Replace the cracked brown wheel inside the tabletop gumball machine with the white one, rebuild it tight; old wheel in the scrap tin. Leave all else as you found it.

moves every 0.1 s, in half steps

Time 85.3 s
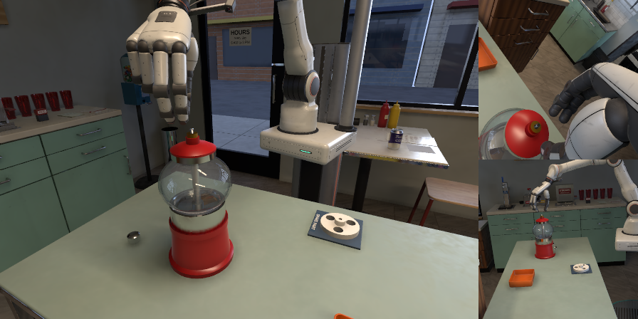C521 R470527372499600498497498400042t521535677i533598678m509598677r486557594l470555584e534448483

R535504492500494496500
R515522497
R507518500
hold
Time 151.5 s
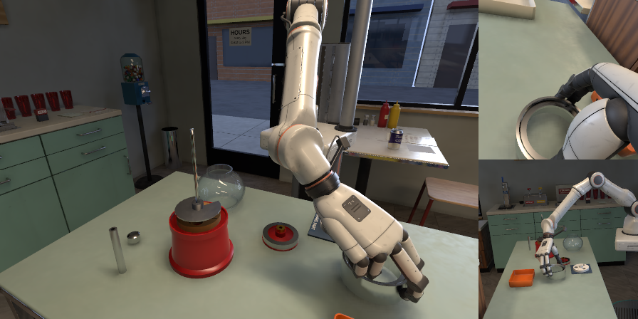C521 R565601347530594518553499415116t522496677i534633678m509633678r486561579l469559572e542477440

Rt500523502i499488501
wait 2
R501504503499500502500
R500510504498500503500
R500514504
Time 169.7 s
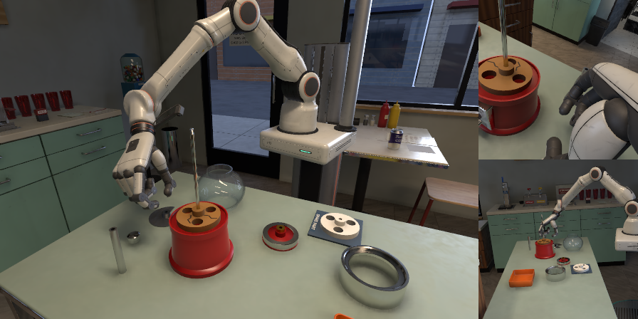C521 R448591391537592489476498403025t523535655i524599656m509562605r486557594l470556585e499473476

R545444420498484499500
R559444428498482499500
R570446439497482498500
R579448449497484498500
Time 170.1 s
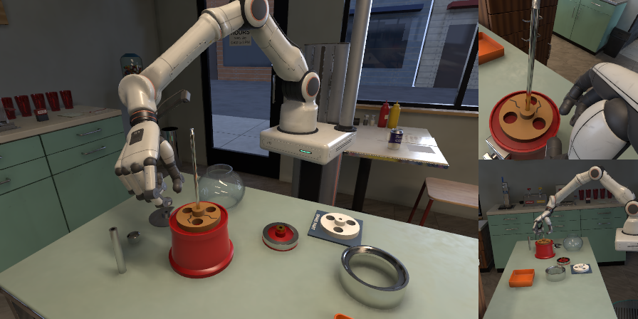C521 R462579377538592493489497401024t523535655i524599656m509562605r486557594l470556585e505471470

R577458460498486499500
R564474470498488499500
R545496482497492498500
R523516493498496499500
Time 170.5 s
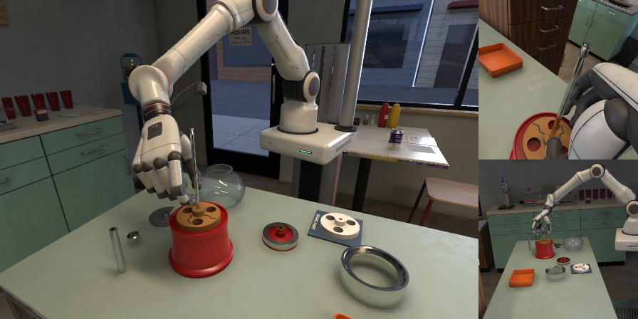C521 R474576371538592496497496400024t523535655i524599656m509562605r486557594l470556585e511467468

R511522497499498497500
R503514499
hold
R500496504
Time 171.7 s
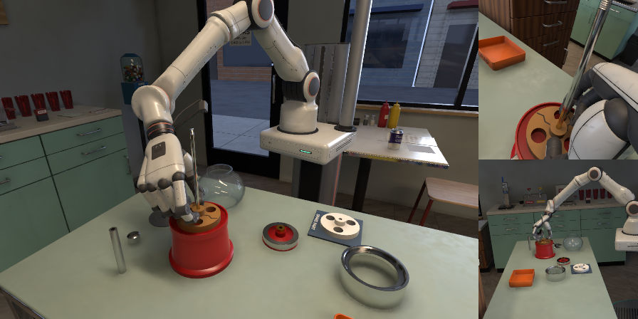C521 R474586371540592496498496400024t523535655i524598656m509562605r486557594l470556585e509471465

R502508501
R502502501i501495500
Rt500502500i500495500
Rt500502500i500495500
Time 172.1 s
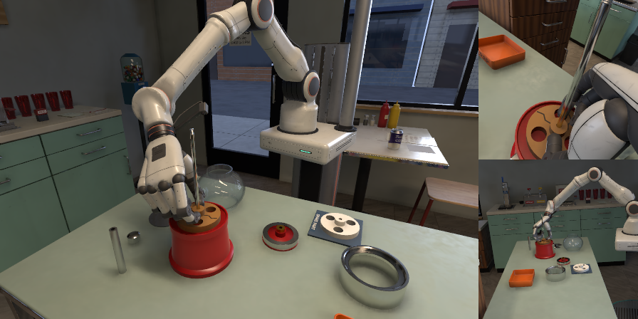C521 R474587371540592496497497400016t525540654i525591657m509562605r486557594l470556585e508472464

Ri500495500
Rt500503500i501495500
Rt500503500i501495500
Rt499504500i500495500
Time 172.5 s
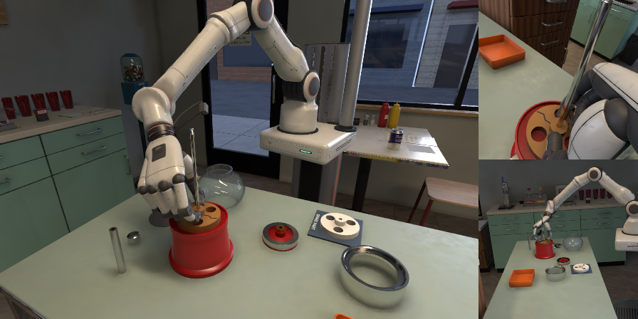C521 R474587371540592496497497400011t525542654i525587657m509562605r486557594l470556585e508472464

Rt499501500i500498499l500500499
Rt500506497i501494496m500500496r500501496l500500497
Rt500511496i502489494m500499495r500500496l501500496
Rm500500495r500500496l501501496
Rt501509497i502490496m500500495r500500496l501501496
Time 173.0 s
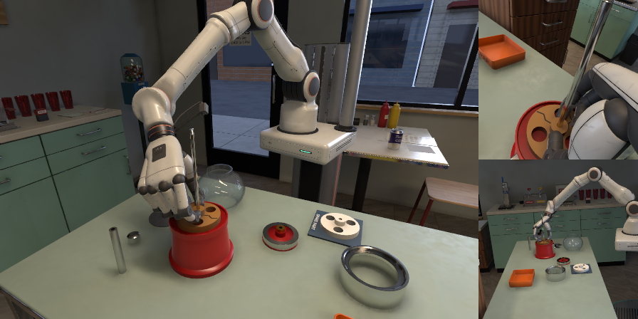C521 R475587371540592496497497400009t525543654i525585656m509561600r486557590l470556581e508472464

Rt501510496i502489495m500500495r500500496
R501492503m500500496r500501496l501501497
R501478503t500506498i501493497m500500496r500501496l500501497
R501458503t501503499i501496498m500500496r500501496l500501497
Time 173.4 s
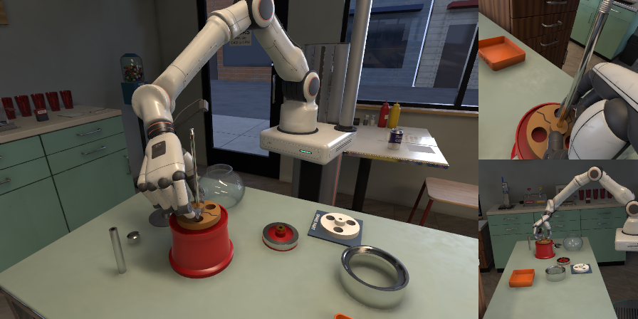C521 R475584371540592496497497400009t524543654i525585656m509562594r486558584l470558576e509471465

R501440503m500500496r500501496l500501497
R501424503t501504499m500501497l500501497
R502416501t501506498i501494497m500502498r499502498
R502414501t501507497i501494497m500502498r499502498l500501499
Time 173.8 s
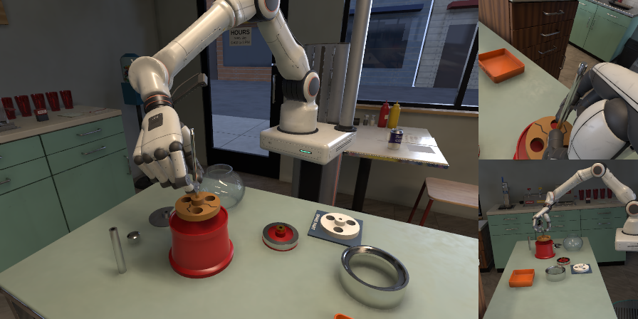C521 R475568371539592495497496400004t526547653i526581654m509563590r486559580l469559573e513465469

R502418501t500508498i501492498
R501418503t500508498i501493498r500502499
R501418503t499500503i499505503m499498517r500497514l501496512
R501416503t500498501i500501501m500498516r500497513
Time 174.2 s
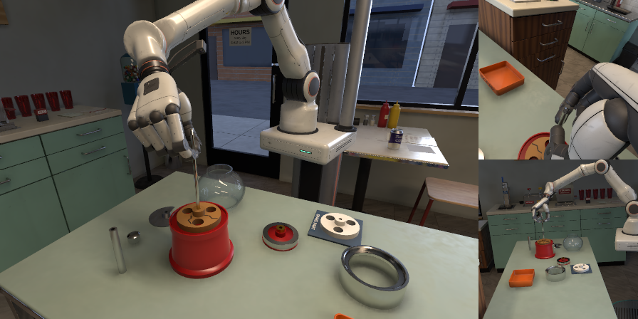C521 R475550371539592495497496400000t525551653i526580655m509561599r486558588l469556579e517460472

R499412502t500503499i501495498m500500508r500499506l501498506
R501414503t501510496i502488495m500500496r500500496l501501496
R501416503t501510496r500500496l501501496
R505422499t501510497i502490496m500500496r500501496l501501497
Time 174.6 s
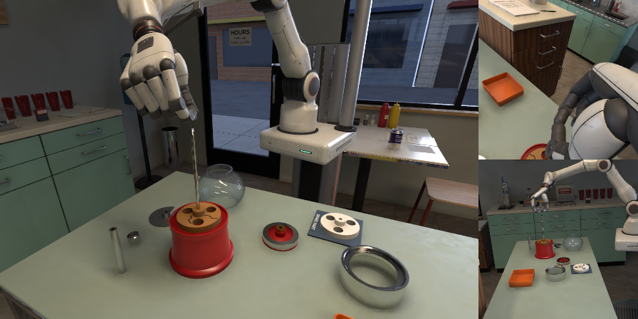C521 R474532370539592495497496400000t525556651i527573653m509561598r486558587l470556579e521457475

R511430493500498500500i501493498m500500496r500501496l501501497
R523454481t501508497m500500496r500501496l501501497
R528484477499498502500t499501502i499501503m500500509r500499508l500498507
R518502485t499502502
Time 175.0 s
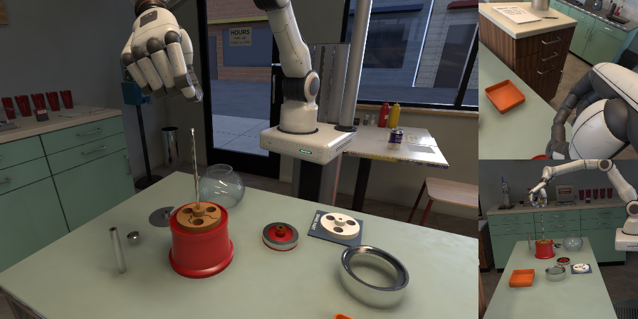C521 R479524366538592496499496400000t525556654i527574656m509561601r486557589l470556581e523456475

Rt499503502
Rt500502499i500497499m500501502
R501498503500500500500t501502498m500500497r500500497l501500497
R499502506t500498499i500500499l501500497
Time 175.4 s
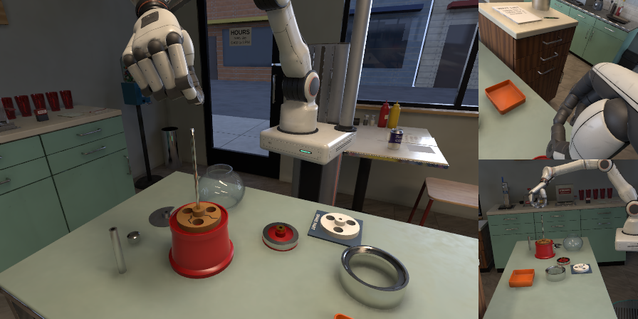C521 R479524366538592496499496400000t524556655i527574657m509561603r486557591l470555583e523456475

R494508510t500489501i499512500m500500499r500500499l500501499
R488512512t499481502i497522500m499500502r500500503l500500502
R488512512t499481500i497521500m499500503
R490512513501502498500l500500502
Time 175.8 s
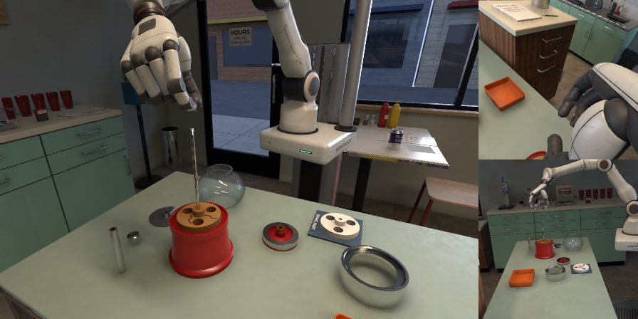C521 R477527368538592496499496400021t523537655i524596657m509561605r486557593l470555584e522456475

R491512511
R491512511
R490512513
R492520509
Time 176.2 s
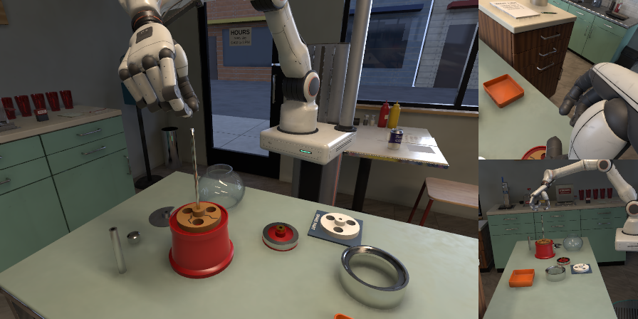C521 R475530370539592496498497400024t523534655i524598657m508561605r486557594l470555585e521457475

R497534505498500499500
R501556503
R501574503
R502586501
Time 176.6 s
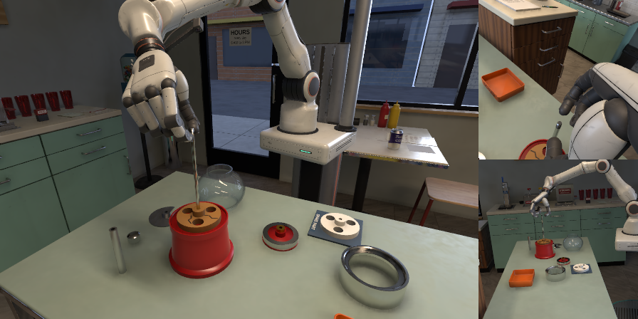C521 R474542370540592496498496400025t523534655i524598657m508561605r486557594l470555585e519459474

R502588501
R501588503
R501588503
R501588503
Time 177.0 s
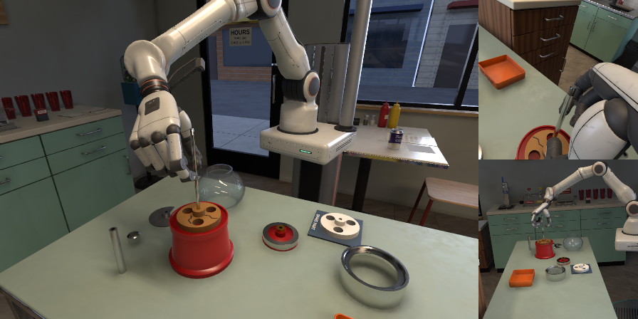C521 R474564370540592496498496400025t523534655i524598657m508561605r486557594l470555585e515463470

R501582503
R501568503
R501550503
R501524503
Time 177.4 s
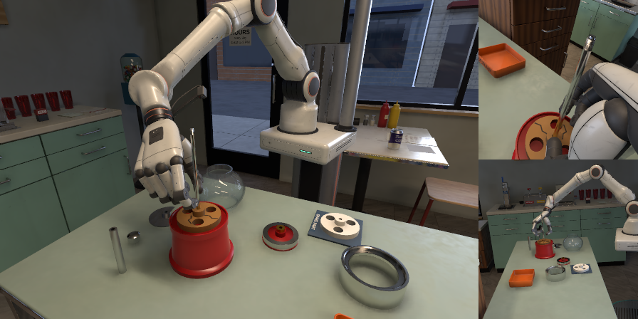C521 R474577370540592496498496400025t523534655i524598657m508561605r486557594l470555585e511468467

R501508503
hold
hold
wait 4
R501508503
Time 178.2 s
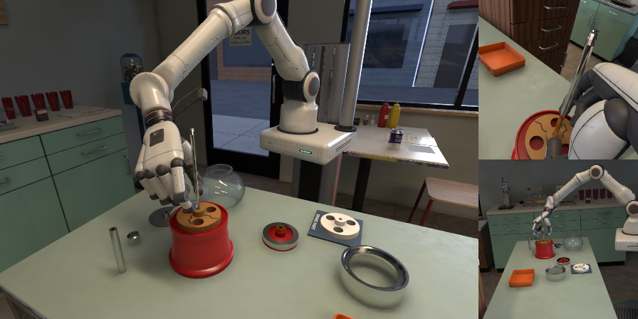C521 R474578371539592496498496400025t523534655i524598657m508561605r486557594l470555585e511468466

R501520503
R503528502
R503528502
R502524501
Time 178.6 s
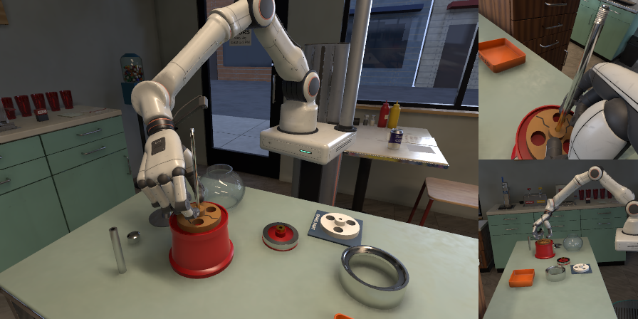C521 R475584371540592496498496400025t523534655i524598657m508561605r486557594l470555585e509471465

R501518503t501506500i500497500
R501510503t501509500i500495500
R501504503t501507500i501495500
Rt500502500i501495500
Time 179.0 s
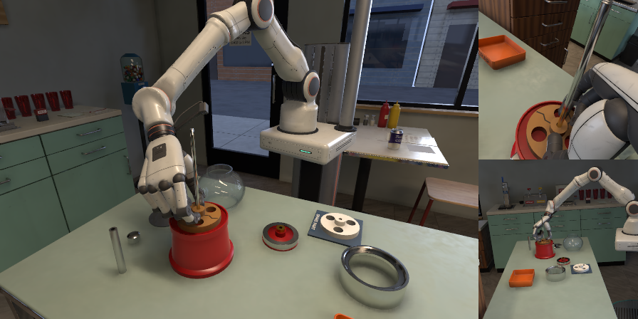C521 R475587371540592496498496400015t525542655i524594657m508561605r486557594l470555585e508472464

Ri501495500
Ri500495500
Rt499502500i500495500
Rt499503501i500495500
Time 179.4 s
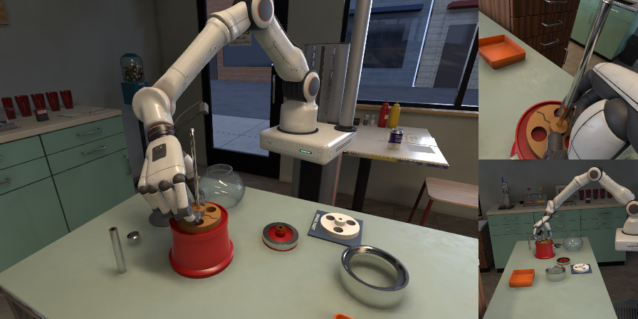C521 R475587371539592496498496400012t525542654i525589657m508561605r486557594l470555585e508472464

Rt500504500i501494499
Rt500499500i500499499
Rt500504498i501495497m500501498r500500498l501500498
Rt501508496i502490495m500500496r500500496l501501496
Rt501512495i502488494m500500495r500500496
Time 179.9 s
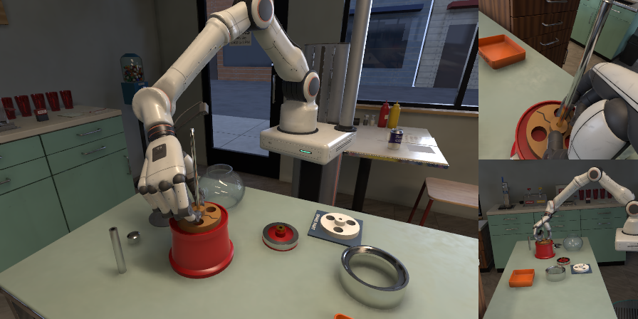C521 R475587371539592496498496400010t525544654i525587656m509562604r486557593l470556584e508472464

Rt500507498i501492497m500500495r500500496l501501496
Rt500504499i500496498m500500495r500500496l501501497
Rt500506498i501494497m500500496r500500496l501501497
R502486501t500504499i501495498m500500496r500501496l500501497
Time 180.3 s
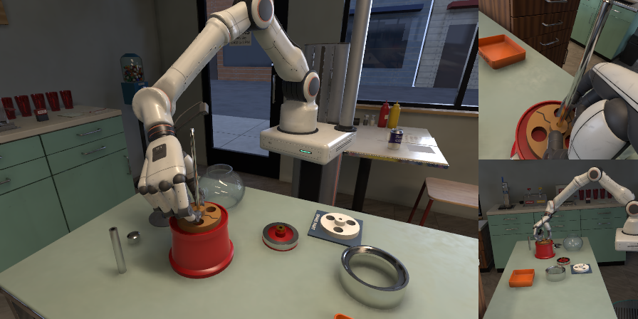C521 R475587371539592496498496400009t525544654i525586656m509562596r486557587l471557578e508472464

R501470503m501500496r500501496l500500497
R501446503m501500496r499501496l500500497
R501430503m500501496r499501496l500501497
R500420500t501505498i501494497
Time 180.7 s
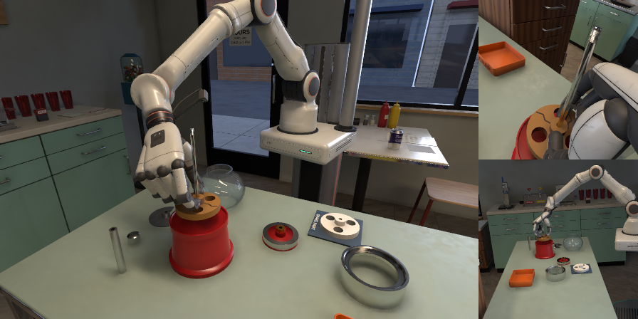C521 R475577371539592495498496400009t524544654i525586657m509562591r486558582l470558574e511467467

R500416500t501507498i501493497m500502498r500502498l500501498
R502416501t501508497i501492496l500501499
R501414503t502509497i502491496r500502499
R501414503t502510496i502490495
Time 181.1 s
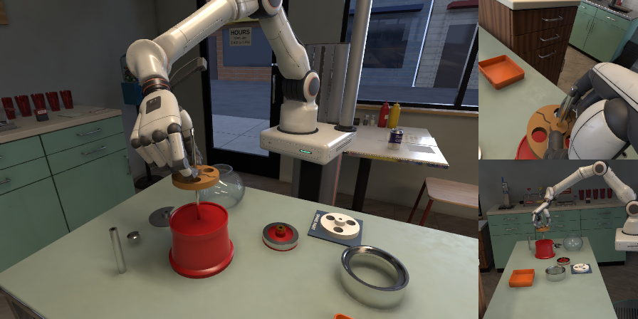C521 R475561371539592495498496400010t524544654i525586656m509564589r486560580l469559572e516462471

R502414501t502511496i502489495
R502416501t501513495i502487495
R502416501
R501416503
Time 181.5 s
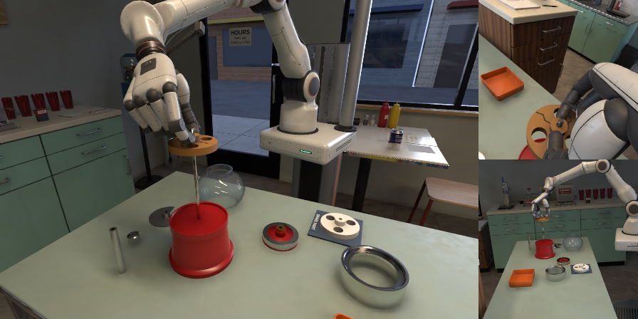C521 R474541370539592495497496400010t524544654i525585657m509564589r486561579l469560572e519458474

R502416501
R508426495
R515438486
R529468475502498501500
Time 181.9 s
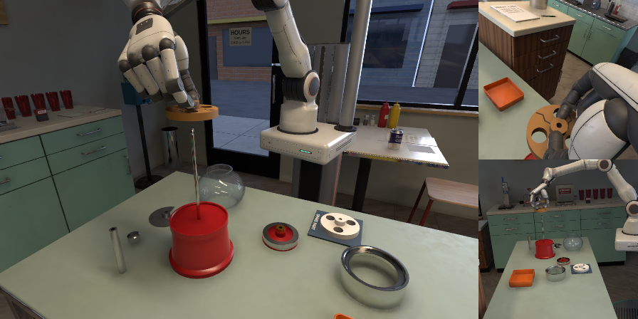C521 R476525369539592495498496400010t524544654i525585657m509564589r486561579l469560572e522456476

R541500462501496503500
R554532451500494504500
R560550445498494503500
R562558441498496503500
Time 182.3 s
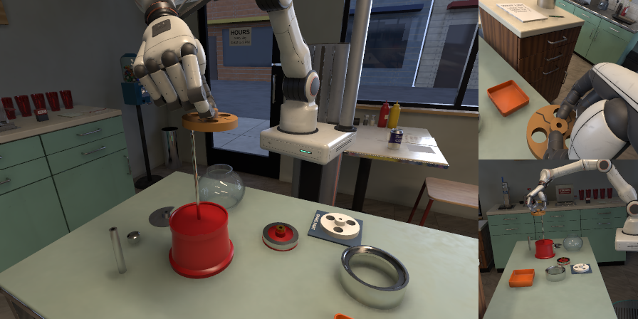C521 R485529360537593498501497400010t524544654i525585657m509564589r486561579l469560572e525457471

R562558441498496503500
R565558441498496503500
R562558441497496505500
R562558441497496505500
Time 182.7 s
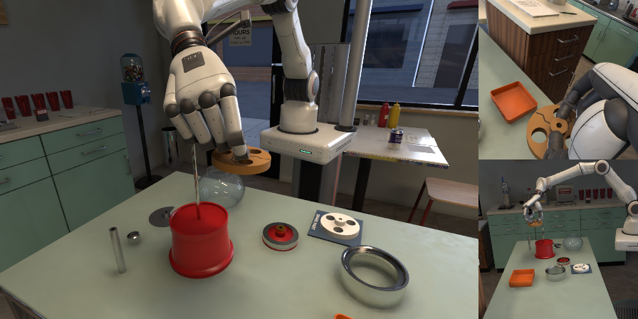C521 R499542347535594499505497400010t524544654i525585657m509564589r486561579l469560572e527461463

R563560440498494503500
R563560440498494503500
R562558441497496505500
R562558441497496505500
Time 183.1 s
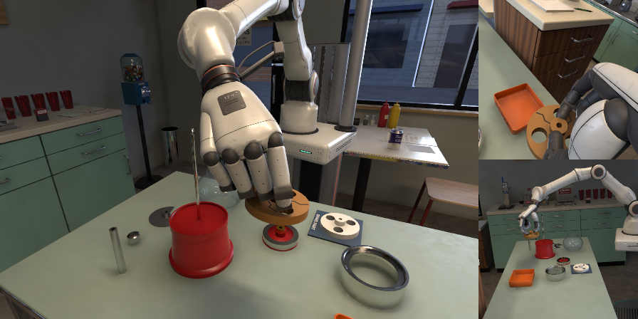C521 R514557332532595501511497401010t524544654i525585657m509564589r486561579l469560572e530467453

R562558441495496504500
R562558441495496504500
R562556441497496505500
R563558440498496503500
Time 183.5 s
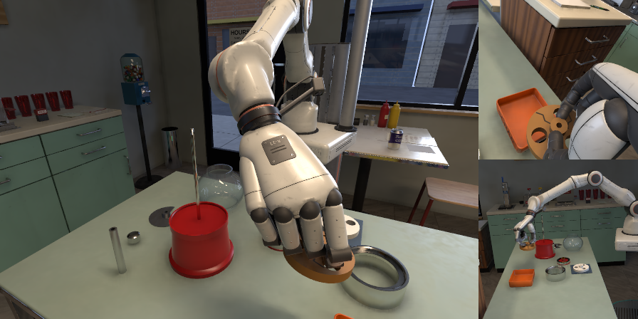C521 R528571319529596502515497401010t524544654i525585657m509564589r486561579l469560572e533477442

R561558440496496502500
R561558440495496504500
R560558442497496505500
R553558450498496503500
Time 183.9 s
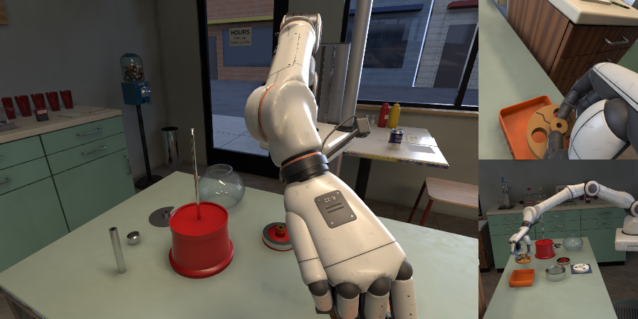C521 R542584306526597503519498402010t524544654i525585657m509564589r486561579l469560572e538492432

R541558462496498502500
R523550476
R507534492
R500514500
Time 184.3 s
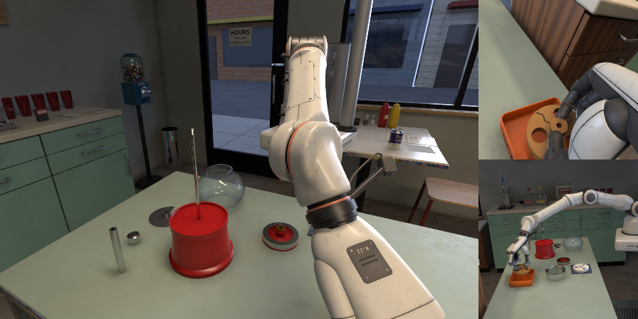C521 R548595300524597503520498402010t524544654i525585657m509564589r486561580l469560572e540502427

hold
R499498502
Rt503513495i502488494
R500500504
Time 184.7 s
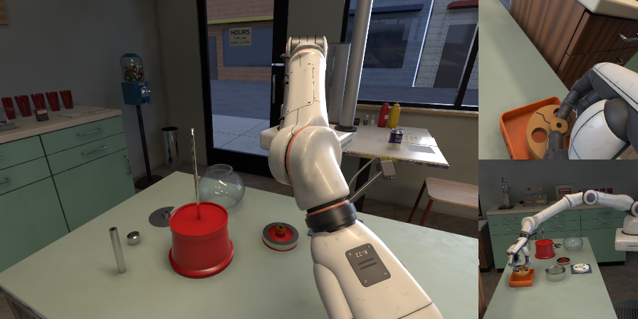C521 R548596300525597502520497402010t524544654i525585657m509564589r486561580l469560572e540503427

R502512508
R505530512
R503546511
R501550505
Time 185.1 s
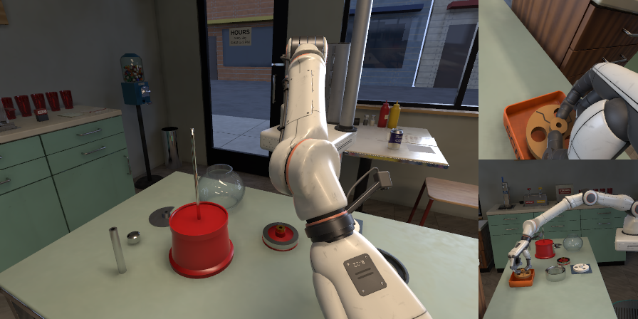C521 R548603301525597502520497402010t525544654i525585657m509564589r486561580l469560572e541504426

R499540502
R499526502
R498516503
R500514504
